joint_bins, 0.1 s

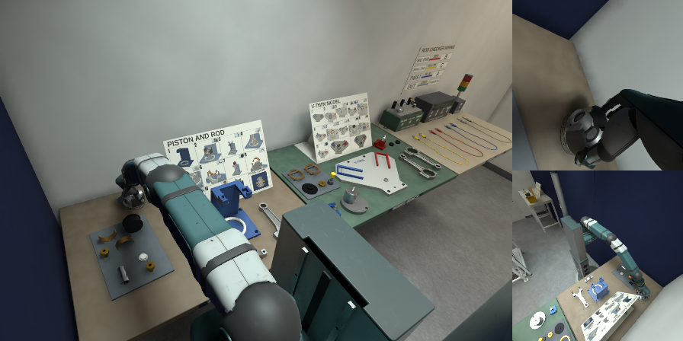R joints 87 84 41 15 -26, 104 -774 46, -26 -11 -96, 41 -91 0, 50, tips 15 1 125, 15 89 126, 6 45 63. Torso joints 794. Base. Camera 206 143 856, -46 -64 -61, -85 52 10

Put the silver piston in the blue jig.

129 131 120 137 142 93 128 128 128 128 128 128 128 128 128 128 128 128 128
